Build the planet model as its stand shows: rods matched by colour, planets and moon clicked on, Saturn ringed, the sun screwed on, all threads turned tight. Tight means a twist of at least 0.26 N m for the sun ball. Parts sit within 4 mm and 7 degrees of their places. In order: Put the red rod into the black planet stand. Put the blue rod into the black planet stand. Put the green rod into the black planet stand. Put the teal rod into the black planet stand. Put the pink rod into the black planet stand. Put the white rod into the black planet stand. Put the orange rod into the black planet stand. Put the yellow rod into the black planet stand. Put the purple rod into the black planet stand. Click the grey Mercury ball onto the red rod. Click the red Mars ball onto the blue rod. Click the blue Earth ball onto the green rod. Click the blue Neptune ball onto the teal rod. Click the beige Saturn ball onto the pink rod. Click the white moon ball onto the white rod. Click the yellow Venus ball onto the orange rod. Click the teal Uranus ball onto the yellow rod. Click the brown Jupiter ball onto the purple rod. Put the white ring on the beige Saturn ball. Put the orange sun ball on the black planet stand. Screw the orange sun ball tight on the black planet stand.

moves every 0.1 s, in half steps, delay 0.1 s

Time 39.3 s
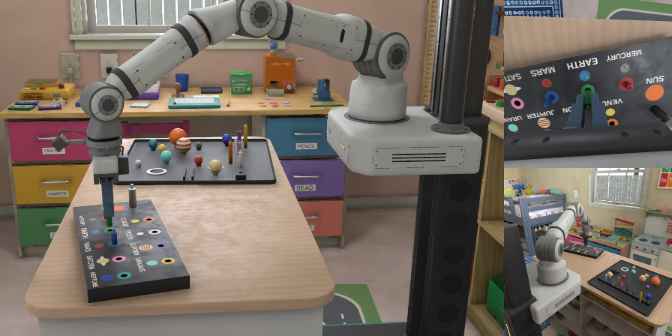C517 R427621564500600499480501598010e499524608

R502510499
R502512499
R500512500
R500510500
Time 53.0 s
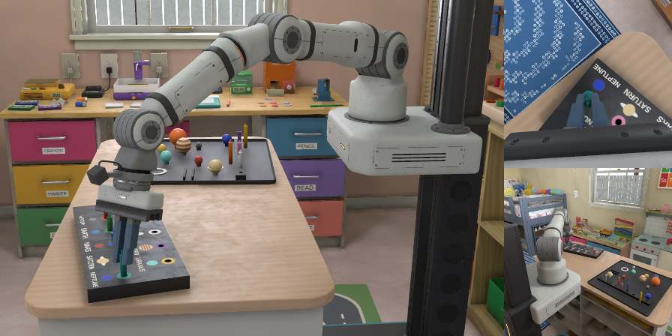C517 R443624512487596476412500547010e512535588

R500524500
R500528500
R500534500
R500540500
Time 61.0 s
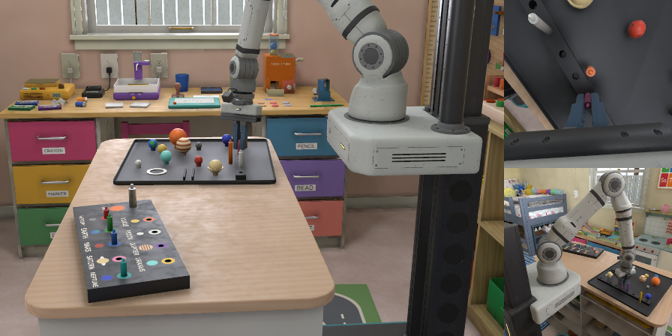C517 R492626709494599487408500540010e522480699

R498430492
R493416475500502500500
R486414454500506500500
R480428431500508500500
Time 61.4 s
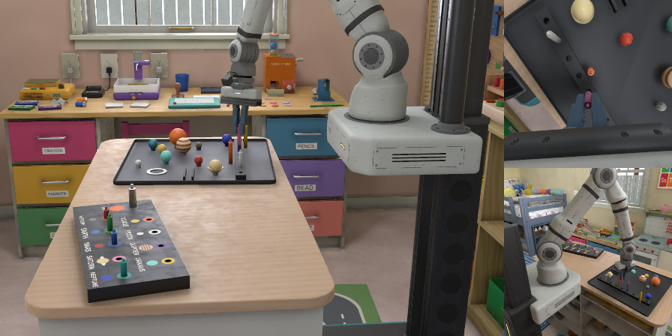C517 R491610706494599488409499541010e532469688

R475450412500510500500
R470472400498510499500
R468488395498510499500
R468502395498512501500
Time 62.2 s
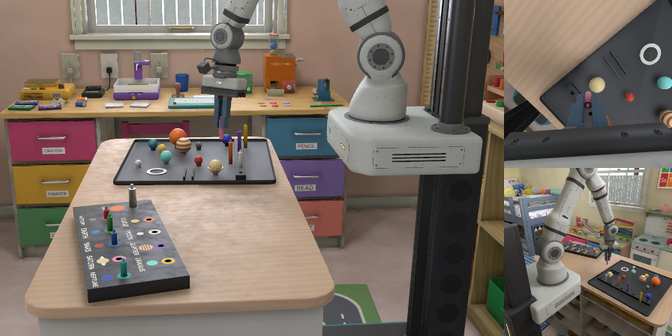C517 R478602662492599489417500556010e530465663

R468514393498512501500
R468512393498512501500
R468512393498512501500
R468512393498512501500
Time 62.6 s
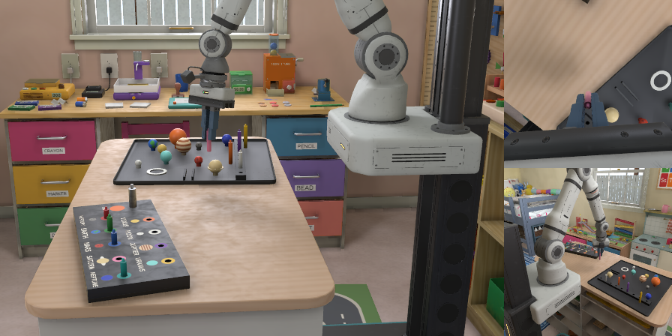C517 R472603642492599490422500562010e525468651

R468514393498512501500
R468514393498512501500
R468512393500512500500
R468512395500512500500
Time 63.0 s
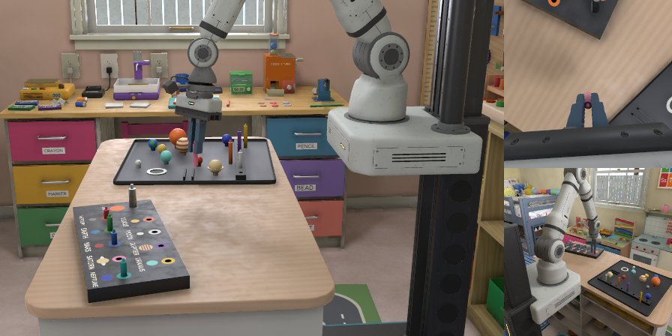C517 R464606616491599490428500570010e521473639

R468512395498512501500
R468512395498512501500
R468512395500512500500
R468512393501512502500
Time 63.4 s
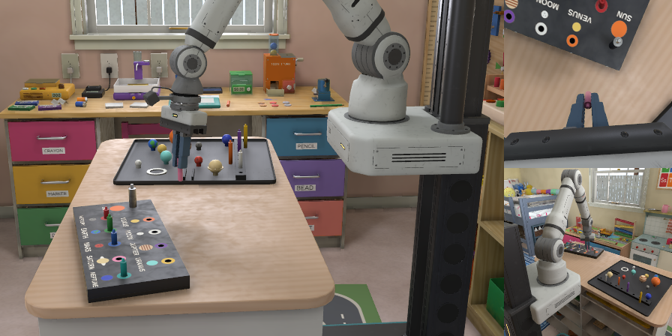C517 R458608597490599491434500575010e517481626

R468512393499512502500
R468510395498512501500
R469510397498510501500
R468512395498510501500
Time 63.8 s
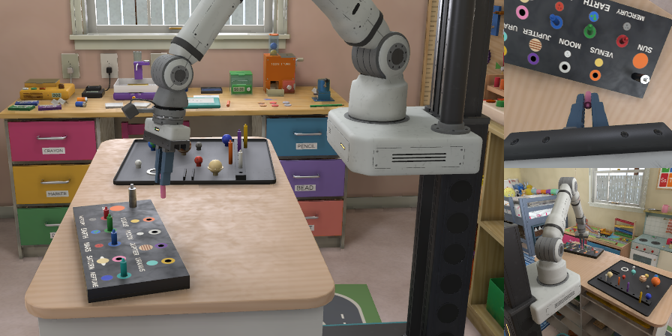C517 R451610574489599492441500581010e514491614

R470512392498512501500
R470514392500512500500
R469514397500512500500
R470518400498512501500
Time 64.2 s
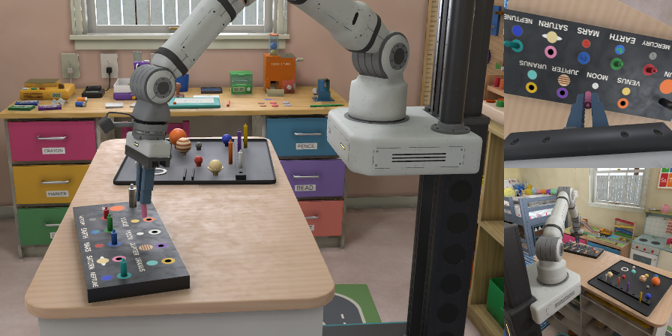C517 R443613548489599493449500586010e511507602

R473520406499510502500
R477524421499508502500
R482524441498506501500
R489522466498504501500
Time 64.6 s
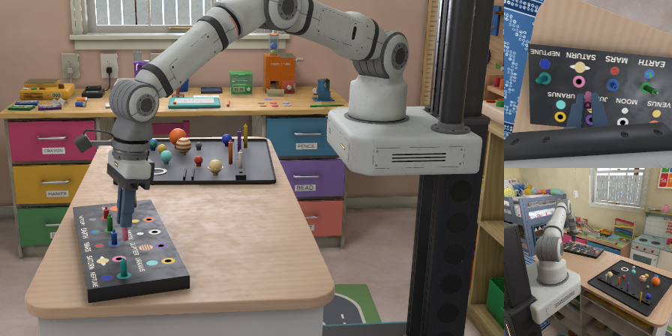C517 R438617532488599494454500589010e509525593

R494520485
hold
hold
hold
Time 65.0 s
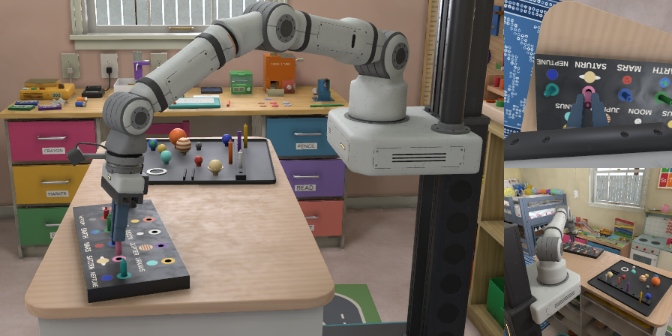C517 R438619530488599493455500589010e509529592

R500502500
hold
hold
R500506500
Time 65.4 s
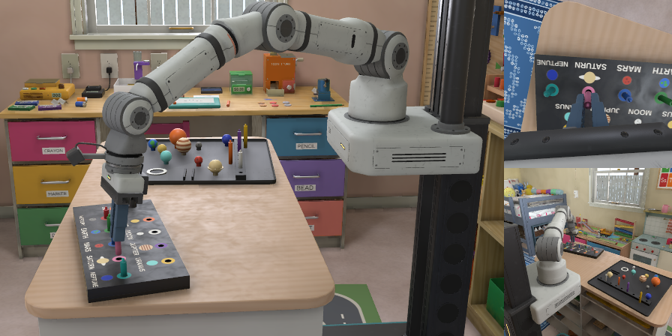C517 R437620530488599493455500589010e509530592

R500512500
R500514500
R500510500
R500508500
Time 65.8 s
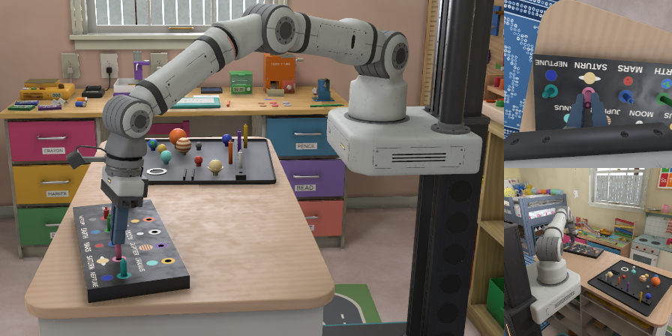C517 R437621530488599493455500589010e509531592

R500510500
R500516500
R500520500
R500528500
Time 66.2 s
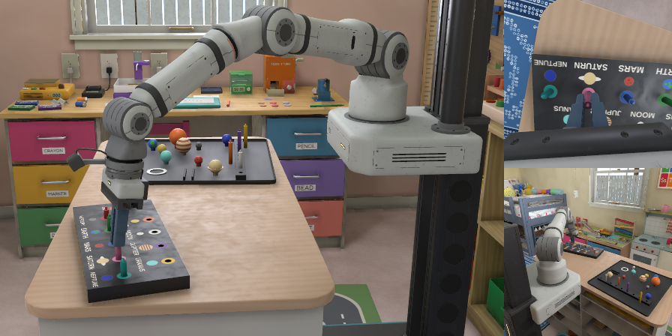C517 R437622530487599493455500589010e509532592

R500528500
R500532500
R500538500
R500532500
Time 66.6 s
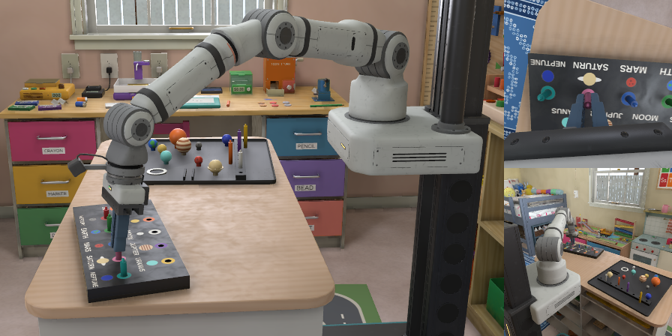C517 R437626530487599493455500589010e508535591

hold
hold
R500512500502500499514
R500504500
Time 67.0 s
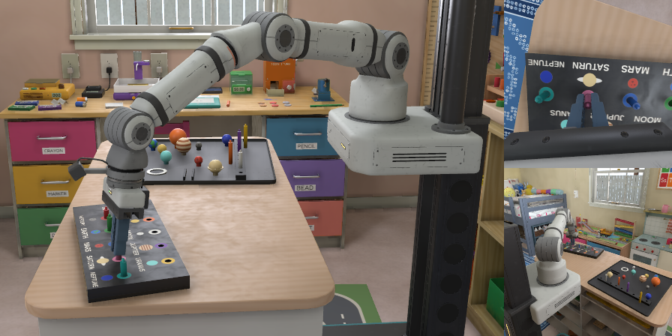C517 R437626530487599494455500589010e508535591

R500502500
hold
hold
R500500500
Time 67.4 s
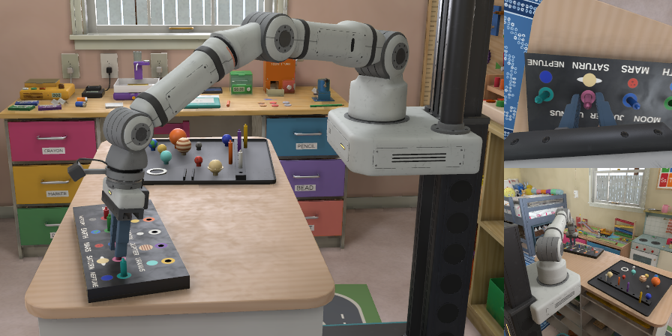C517 R437626530487599494455500589024e509535591

R500490500
R501478502
R503464503
R505456511
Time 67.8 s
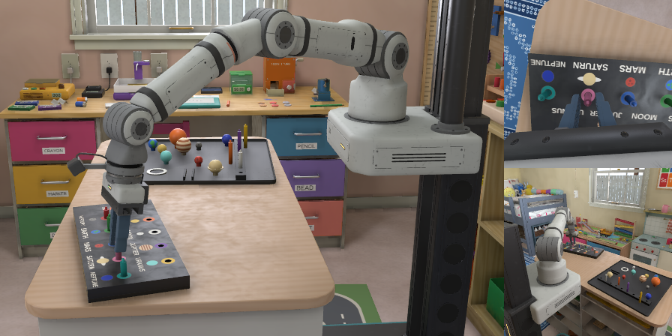C517 R438622530487599494455500589024e509531592

R514456536499502498500
R523464564499504498503
R532474589501504498500
R537484600501504498500
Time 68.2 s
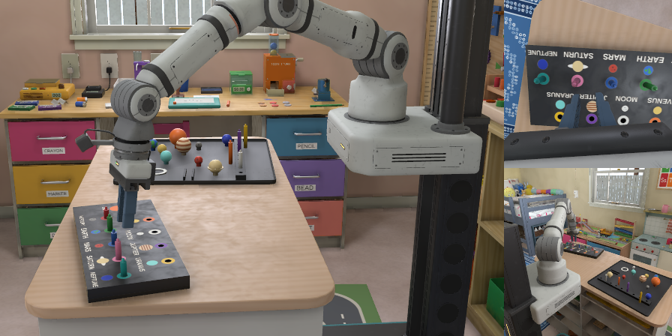C517 R442614542488599494457500590025e511512598

R538494606501506498500
R540498605503506495500
R540500605503506495500
R538500606
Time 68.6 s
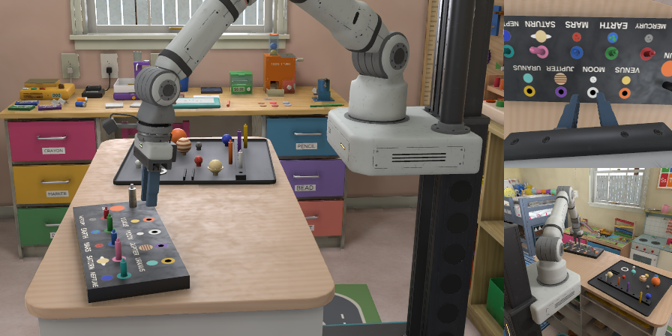C517 R450613564490599495461500592027e514496609

R541500607501504498500
R540500605503506497500
R540502605503506495500
R538502606501506496500
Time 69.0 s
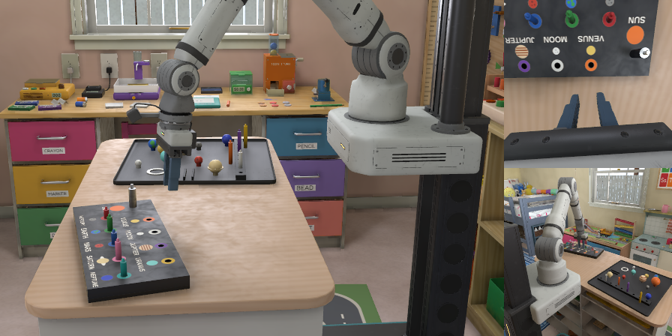C517 R460612590492600497464500593027e517485620

R538502606501506498500
R538500606503506497500
R540500603
R538500606501504498500
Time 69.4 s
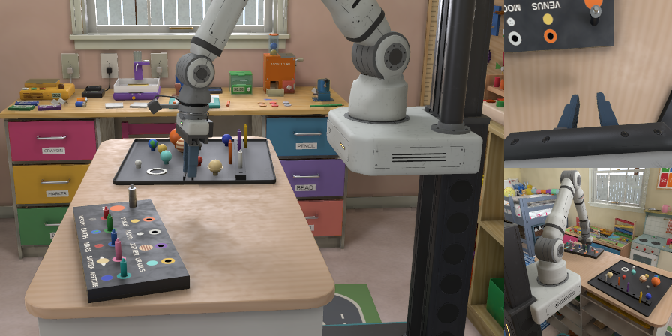C517 R468612612493600498468500595027e519477631

R538502606501506496500
R538502606501506496500
R540502605503506497500
R540500605503506497500
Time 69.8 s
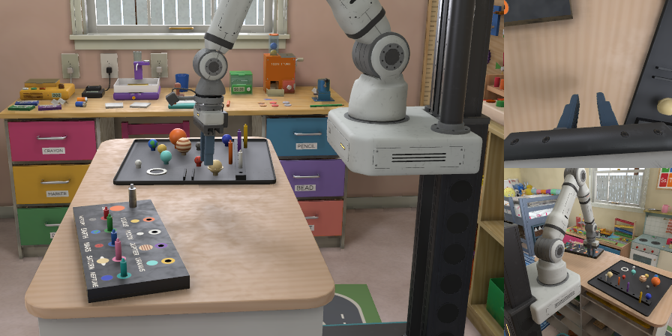C517 R476612632495600498472500596027e521472643

R540500603501506498500
R538502606501506498500
R538502606501504498500
R538504604501504496500
